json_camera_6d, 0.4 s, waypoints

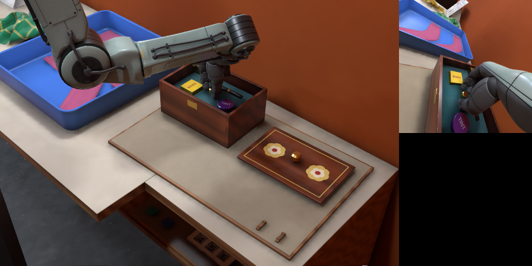R 35 -114 1379, 0 75 66, -28 -64 72, 24, tips 19 35 148, 31 78 150, 8 79 149, -13 49 74. Camera 891, 0 -77 -64
{"arm": {"position": [0.035, -0.114, 1.379], "rotation": [-0.961, 0.182, -0.207, -0.276, -0.637, 0.720], "gripper": 0.024, "thumb": [0.019, 0.035, 0.148], "index": [0.031, 0.078, 0.150], "middle": [0.008, 0.079, 0.149], "ring": [-0.013, 0.049, 0.074]}}

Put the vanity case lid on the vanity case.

{"arm": {"position": [0.051, -0.147, 1.330], "rotation": [-0.961, 0.203, -0.190, -0.277, -0.631, 0.724], "gripper": 0.031, "thumb": [0.019, 0.031, 0.148], "index": [0.031, 0.081, 0.150], "middle": [0.008, 0.081, 0.150], "ring": [-0.013, 0.049, 0.079]}}
